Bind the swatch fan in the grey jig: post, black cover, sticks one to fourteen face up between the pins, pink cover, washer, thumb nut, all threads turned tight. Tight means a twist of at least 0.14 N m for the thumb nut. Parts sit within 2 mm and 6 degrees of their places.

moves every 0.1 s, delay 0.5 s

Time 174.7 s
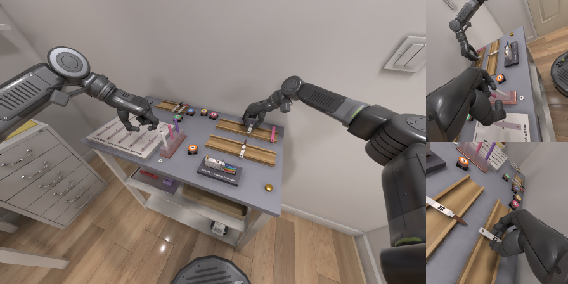C545 R546602377497600501407497537011t515535624i524560626m507560626r490541563l479539557e601551300 L445578340505600500400505494013t517473606i518433607m507457574r491460566l479461559e384551276 E492538

R470493462499533491500
R471497464498533491500
R472500464498533491500
R472499464497533492500
R473500463496533492500
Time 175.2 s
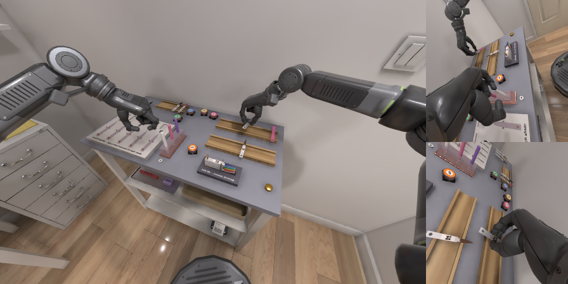C545 R538588366507600503425503566011t515535624i524560626m507560626r490541563l479539557e606536293 L445578339505600500400506494013t517473606i518433607m507457574r491460566l479461559e384551276 E492538

R473499464495532493500e447476512
R473500464494532493500
R474500465493532494500
R474500465493531495500
R477500467493529496500
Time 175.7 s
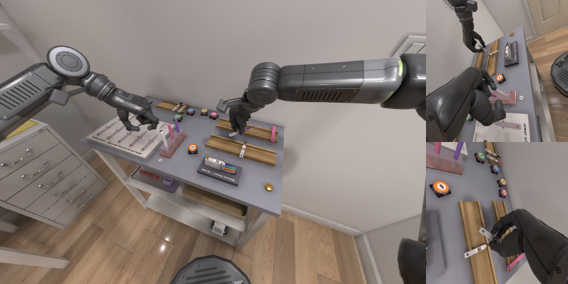C545 R525586349521598493469513594010t515535624i524560625m506560625r490541562l479539557e593520296 L445578340506600500400506494013t517473606i518433607m507457574r491460566l479461559e384551276 E492538

R482500474494522497500
R488500482495515498500
R495499491497508499500
R499499497499503500500e495499500
R501499499e498498499
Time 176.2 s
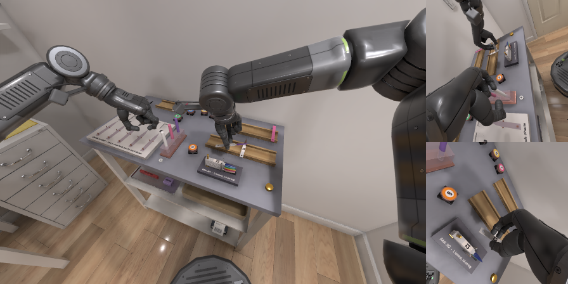C545 R512586332522594472521523595010t515535624i524560625m506560625r490541562l479539557e570511301 L445577339506600500400506494013t517473606i518433607m507457574r491460566l479461559e384551276 E492538

hold
hold
R499500500
R495501500500501500500
R494502500
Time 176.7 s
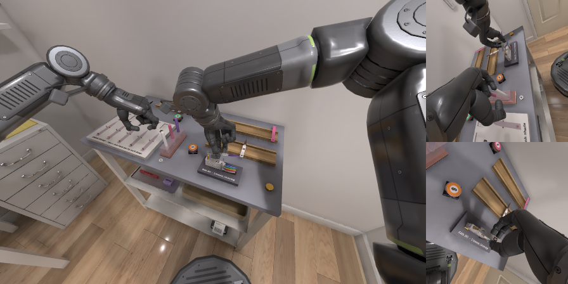C545 R506587324517591462544528586010t515535624i524560625m506560625r490541562l479539557e561511302 L445577339506600500400506494013t517473606i518433607m507457574r491460566l479461559e384551276 E492538

R496502500
R499503500
R501504500
R501504499500501501500
R501503499
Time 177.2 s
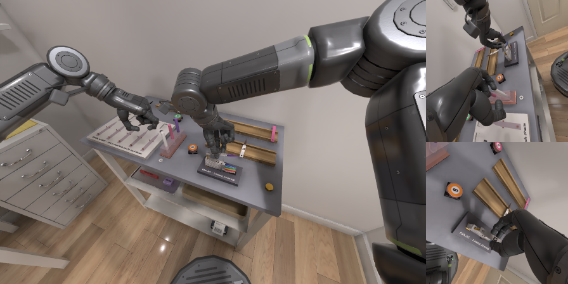C545 R505587324517591462544528585010t515535624i524560625m506560625r490541562l479539557e559511302 L445578340506600500400506494013t517473606i518433607m507457574r491460566l479461559e384551276 E492538

R501503500500502500500
R501503500500503500500
R500504500
R500504500500502500500
R501503500501501500500
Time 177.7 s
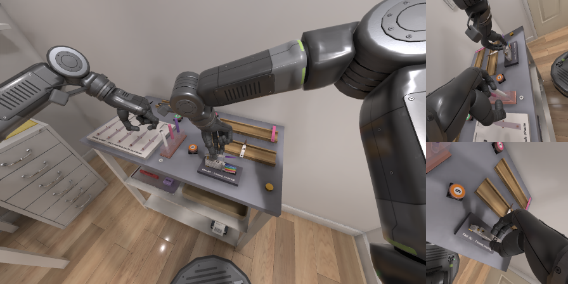C545 R504589325516591462545528585010t515535624i524560625m506560625r490541562l479539557e558512303 L445578339506600500400506494013t517473606i518433607m507457574r491460566l479461559e384551276 E492538

R502501499503500501500
R503501497507498504500
R503501496512497507500
R504503496515496510500
R505504496514497512500e521492493
